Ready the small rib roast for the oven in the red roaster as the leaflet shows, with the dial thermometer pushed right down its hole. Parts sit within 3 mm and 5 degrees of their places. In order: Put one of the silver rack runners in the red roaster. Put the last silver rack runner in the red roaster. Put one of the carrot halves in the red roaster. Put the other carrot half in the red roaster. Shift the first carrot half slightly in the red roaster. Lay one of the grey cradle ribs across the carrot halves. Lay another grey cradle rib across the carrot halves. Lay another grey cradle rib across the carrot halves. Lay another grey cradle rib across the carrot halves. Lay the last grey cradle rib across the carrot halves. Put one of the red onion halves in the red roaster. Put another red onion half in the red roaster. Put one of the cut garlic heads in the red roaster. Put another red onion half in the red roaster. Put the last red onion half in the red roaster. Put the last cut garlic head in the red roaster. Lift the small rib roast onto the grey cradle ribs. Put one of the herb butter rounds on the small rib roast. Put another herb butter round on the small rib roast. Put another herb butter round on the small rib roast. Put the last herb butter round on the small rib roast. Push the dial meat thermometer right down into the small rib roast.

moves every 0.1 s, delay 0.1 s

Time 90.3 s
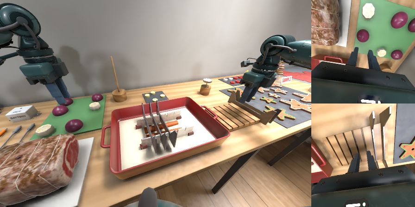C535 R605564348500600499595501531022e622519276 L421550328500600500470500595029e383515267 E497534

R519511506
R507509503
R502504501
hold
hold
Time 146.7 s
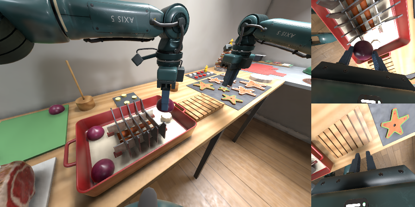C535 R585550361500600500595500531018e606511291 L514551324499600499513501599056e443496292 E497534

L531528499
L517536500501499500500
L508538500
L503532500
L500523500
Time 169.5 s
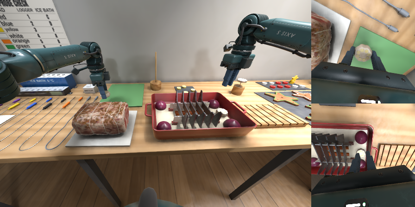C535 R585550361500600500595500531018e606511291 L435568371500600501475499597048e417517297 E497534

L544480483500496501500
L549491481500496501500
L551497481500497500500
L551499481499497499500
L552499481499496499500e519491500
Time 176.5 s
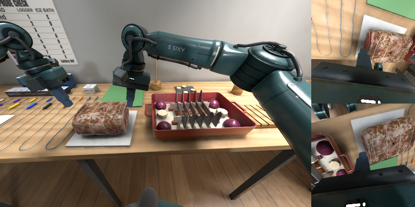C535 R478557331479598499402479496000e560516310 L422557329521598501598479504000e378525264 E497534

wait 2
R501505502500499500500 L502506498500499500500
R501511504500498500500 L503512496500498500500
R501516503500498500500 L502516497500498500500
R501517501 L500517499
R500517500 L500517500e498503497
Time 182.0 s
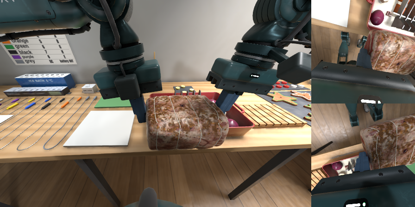C535 R541544301484599499401484494000e617519283 L495545298515599500599485507000e413498285 E497534

B498490500
B498490499
B499491499
B499492500
B499494500
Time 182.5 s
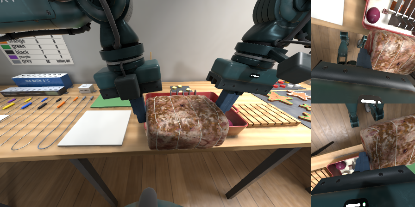C535 R541544301484599498401484494000e616519283 L495545298515599500599485507000e413498285 E497534

B499496500
B499498500
B500499500
B501499500
B503499500
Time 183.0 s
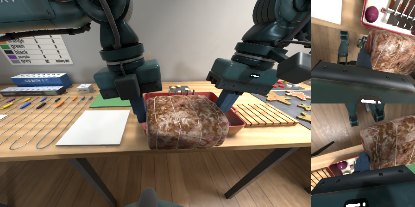C535 R541544301484599498401484494000e617519283 L495545298515599500599485507000e413498285 E497534

B505498500
L512494500501501493500 B506497500
B506497500
B507497500
B508496500
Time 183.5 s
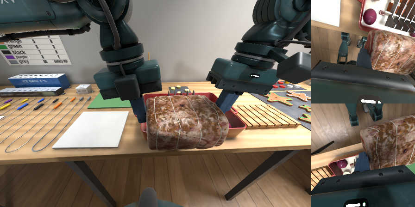C535 R541544301484599498401484494000e617519283 L495545298515599500599485507000e413498284 E497534

B509495500
L512493500 B510495500
B510496500
B509496500
B509496500
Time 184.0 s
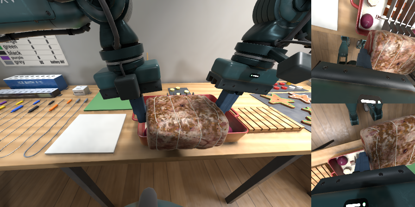C535 R541544301484599498401484494000e617519283 L495545298515599500599485507000e413498284 E497534

B508496500
B508496500
B507497499
B506498499
B504498500
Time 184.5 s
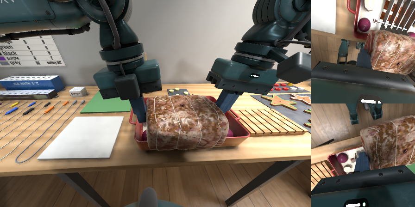C535 R541544301484599498401484494000e617519283 L495545298515599500599485507000e413498284 E497534

B503498501
hold
hold
B501500499
B503499499
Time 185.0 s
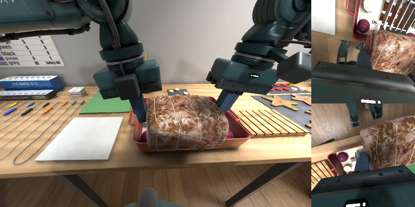C535 R541544301484599498401484494000e617519283 L495545298515599500599485507000e413498285 E497534

B504498500
B506497500
B507497500
B508496500
B508496500
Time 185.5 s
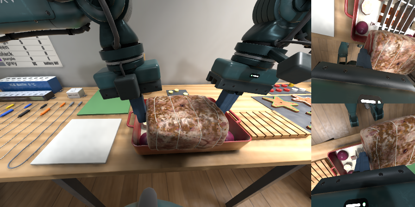C535 R541544301484599498401484494000e617519283 L495545298515599500599485506000e413498284 E497534

B509496500
B509496500
B510496500
B509496500
B509496500
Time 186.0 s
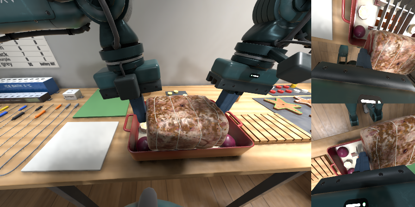C535 R541544301484599498401484494000e617519283 L495545298515599500599485506000e413498284 E497534

B508496500
B508496500
B507497500
B506497500
B504498500
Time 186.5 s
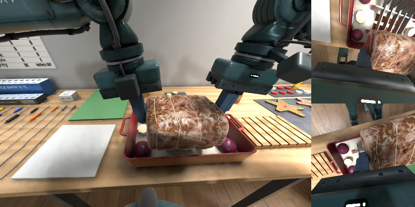C535 R541544301484599498401484494000e617519283 L495545298515599500599485506000e413498284 E497534

B503499500
hold
B501499500
hold
B503499500
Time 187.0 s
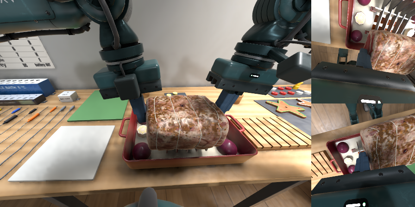C535 R541544301484599498401484495000e617519283 L495545298515599500599485506000e413498285 E497534

B504498499
B506497499
B507497500
B508497500
B508496500
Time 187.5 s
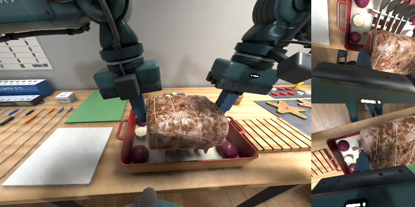C535 R541544301484599498401484494000e617519283 L495545298515599500599485506000e413498284 E497534

B509495500
B509495500
B510496500
B509496500
B509496500
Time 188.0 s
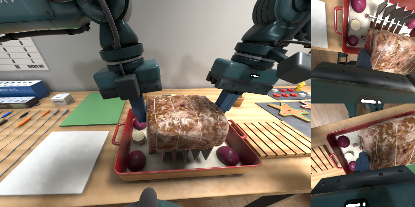C535 R541544301484599498401484494000e617519283 L495545298515599500599485506000e413498284 E497534

B508496500
B508496500
B507497500
B506497500
B505498500
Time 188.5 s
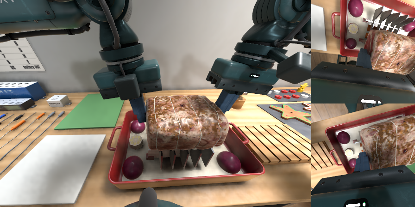C535 R541544301484599498401484495000e617519283 L495545298515599500599485506000e413498284 E497534

B504498500
hold
hold
B501500500
B504499500
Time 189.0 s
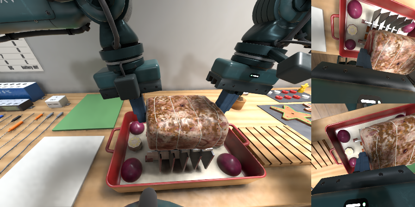C535 R541544301484599498401484494000e617519284 L495545298515599500599485506000e413498285 E497534

B506497500
B508496500
B509496499
B509496499
B508496500
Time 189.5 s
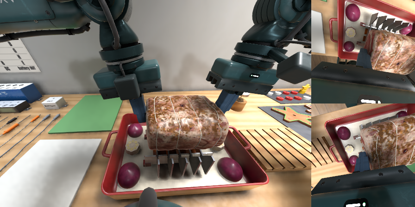C535 R541544301484599498401484495000e617519283 L495545298515599500599485506000e413498284 E497534

B507497500
B505498500
B503498500
hold
hold
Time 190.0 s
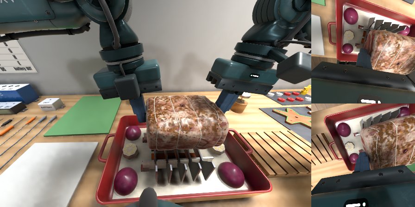C535 R541544301484599498401484495000e617519283 L495545298515599500599485506000e413498284 E497534

hold
hold
hold
R488498500 L511497501
R487503501501500506500 L510501501
R487508501 L510507502501501494500
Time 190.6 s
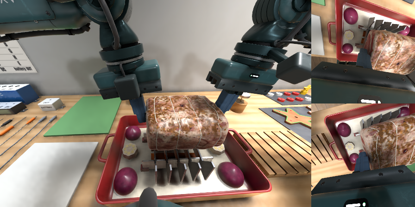C535 R541545301484599498401484495000e617519284 L495546298515599501599485506000e412499285 E497534

R488511501 L510510501
R489510500 L511509500
R489506499 L511505500
R489500499
R489497499 L511496500
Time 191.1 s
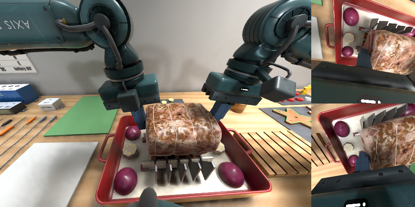C535 R541552302484599498401484495000e618522284 L494552298515599501599485506000e412501286 E497534

hold
hold
hold
R490501499 L513499499
R491507499 L514505499
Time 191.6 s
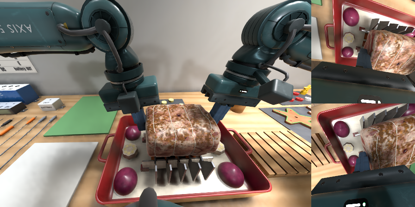C535 R541553302484599499401484495000e618522284 L494553299515599501599485506000e412501286 E497534

R491510499 L514508499
R490509500 L512507500
R489506499 L511505500
R489503500 L511502500
R489500499 L512500500
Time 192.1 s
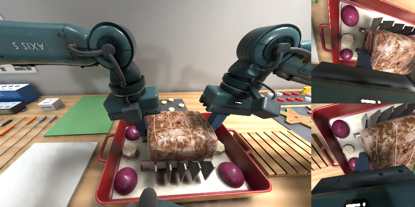C535 R541559302484599499401484495000e619526283 L495559298515599501599485506000e412504288 E497534

R489500500
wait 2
R493500500 L508501500
R496500500 L504500499
R500500500 L500500499e492501496
R504500501 L497500499
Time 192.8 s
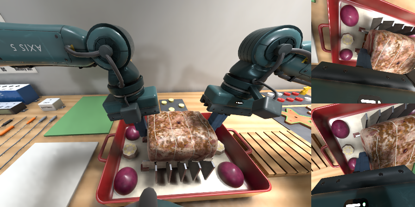C535 R541559302482598498402482494000e620526282 L495559298518598501598482506000e410505288 E497534

R507500501 L493500499
R510498501 L491498499
R510494501 L490493499
R508490501 L492490499
R505492500 L495492500
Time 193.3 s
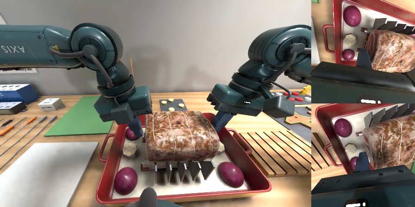C535 R545558302479598499402479494000e624528278 L491558298520598501598480505000e406505285 E497534

hold
hold
hold
R500492500 L491499504500500501500
R499483502e497489501 L480498509500499502500
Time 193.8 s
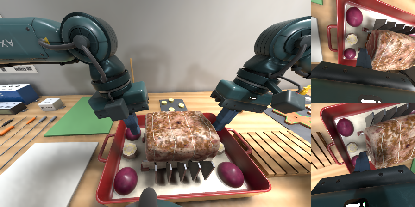C535 R547556302479598499402479494000e624528278 L490556298520598501598480505000e404505284 E497534

R496472507 L466496515500499504500
R493467514 L456494520499499505500e478506484
R488476527501496497500 L450494522499499506500
R484492538501493495540 L449493523499499506500
R481507544501492494540 L448493524499499507500
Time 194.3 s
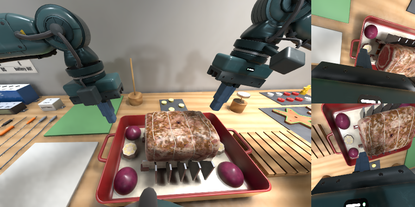C535 R543543311482598499402481490000e618521284 L469553307512599501599488507000e394509278 E497534

R482515544502493495540 L449493524500499507500e485507487
R482518543502494495500 L450494522500499506500e488504487
R482519542502494495500 L452494521500499506500
R481520543502494495500e469501521 L462495518499499505500
R482520544502494496500e467501520 L473496513499499504500
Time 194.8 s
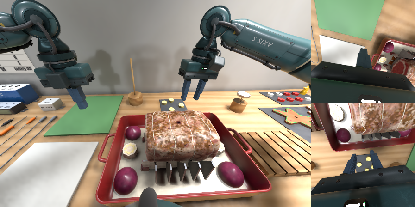C535 R532552336493600499403493477044e598520301 L441550320501600499600499509000e386513271 E497534

R483521543502494496500 L486498506
R484524539502494495500 L496499502
R487529531501496496500
R491533521501497498500
R495529512
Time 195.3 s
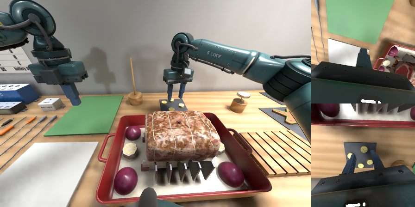C535 R525564353500600499405499469044e584523308 L437550321499600499600501510000e386513270 E497534

R498520505
R500511501
R500505500
hold
hold
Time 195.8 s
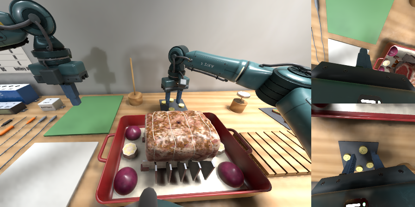C535 R524572355500600500405500468044e583527309 L437549321499600499600501510000e386513270 E497534

hold
R500505500
R500511500
R500518500500501500500
R500521500
R499518500
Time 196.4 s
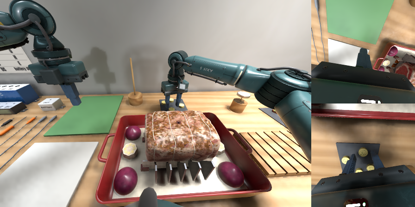C535 R524577355500600500405500469044e583529310 L437549322499600499600501510000e386513270 E497534

R499513500
R500506500
R500502500
hold
R500500500500500500483
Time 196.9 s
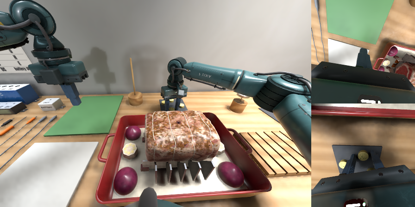C535 R524582355500600501405500469044e584532310 L437549322499600499600501510000e386513270 E497534

hold
hold
hold
hold
hold
R500492500
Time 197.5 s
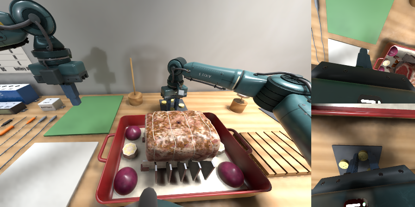C535 R524582355500600501405500469028e584532310 L437549322499600499600501510000e386513270 E497534

R500482500
R499469498
R498460494
R496456486500499500500
R495457478499497500500e500476494
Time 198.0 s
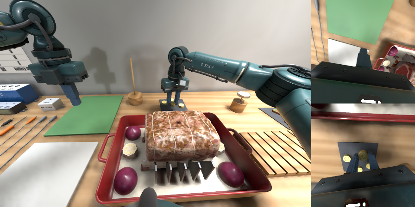C535 R523570354500600501405500469028e583527309 L437549321499600499600501510000e386513270 E497534

R492462470500496500500
R490468463500495499500e504476491
R489475458500494499500e504475490
R488478457499494500500e503479490
R488479456499494500500
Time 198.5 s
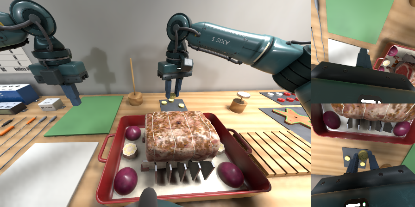C535 R519551337500600501408501461028e584514305 L437550322499600499600501510000e386513270 E497534

R488479455499494500500e499479490
R488479455500495500500e498474488
R487479455500495500500e496477489
R487479455499494500500e493482491
R488482456499494500500e492484492
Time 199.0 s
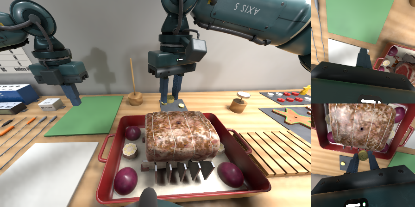C535 R512540314500600501412501452028e584503299 L437550322499600499600501510000e386513270 E497534

R489494460499495500500e493489495
R491508466499496500500
R494516480 L500500500
R497517493
R499511499
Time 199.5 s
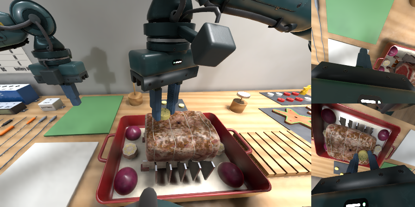C535 R507538295500600501416500445028e581498297 L437550321499600499600501510000e386513270 E497534

R500504500
hold
hold
hold
R500509501
R499516501
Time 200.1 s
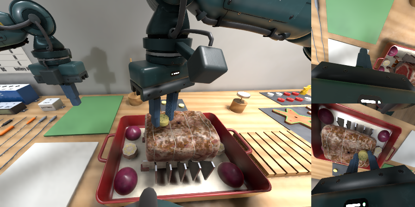C535 R507541295500600500416500445028e581500298 L437550321499600499600501510000e386513270 E497534

R499517501
R499512500
R500507500
hold
hold
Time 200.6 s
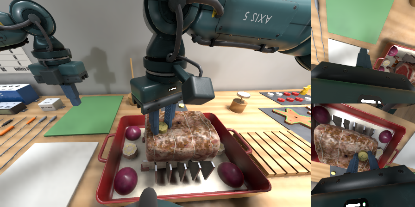C535 R506548295500600500416500445028e581503300 L437550321499600499600501510000e386513270 E497534

R500501500
hold
hold
R500501500500500499510
hold
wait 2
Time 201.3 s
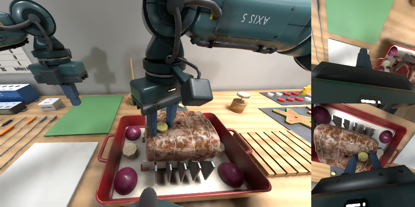C535 R506549295501600500416501445038e580503300 L437550321499600499600501510000e386513270 E497534

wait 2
R501491500e501494496
R501482502e501491494
R503478513500503501500e502494495
R506482527500507501506e504499497
R509496540500511500500e506505501
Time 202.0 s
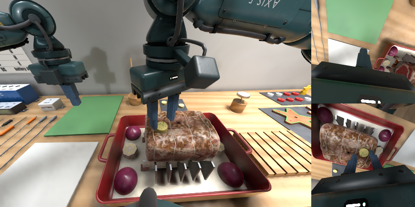C535 R507542297500600500415500447038e581500299 L437550321499600499600501510000e386513270 E497534

R511510547500513500500e506511505
R511517551500514500500e505514507
R511517552501514500500e502513507
R511516551501514500500
R512517552501514500500
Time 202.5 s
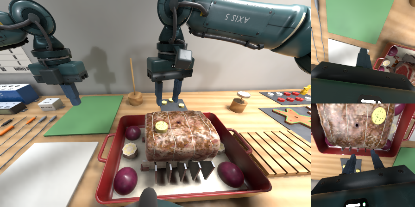C535 R513546321500600500405500468044e583505301 L437549321499600499600501510000e386513270 E497534

R512517552501514500500
R511517552500514500500
R511517552500514500500
R511518551501514500500e484510509
R511518552501514501500e480510509
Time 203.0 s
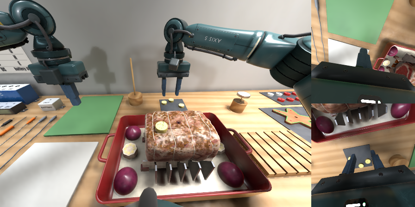C535 R519555349500600499400500493044e579513306 L437549321499600499600501510000e386513270 E497534

R511518551501513501500
R510522548501513500500
R508525541501512500500
R505525527501507500500
R501521512
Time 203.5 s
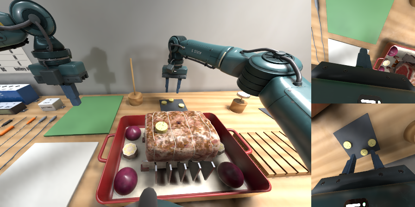C535 R525566374500600499402500518044e565521311 L437550321499600499600501510000e386513270 E497534

R499512504
R499505501
hold
hold
R500500500
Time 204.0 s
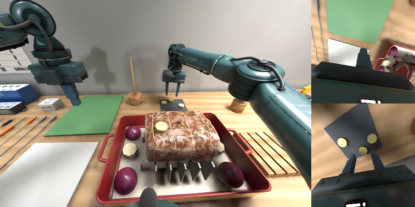C535 R526572377500600500402500519044e563524312 L437550321499600499600501510000e386513270 E497534

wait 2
R500505500500501500500
R500510501
R501517501
R501520501
R500518500
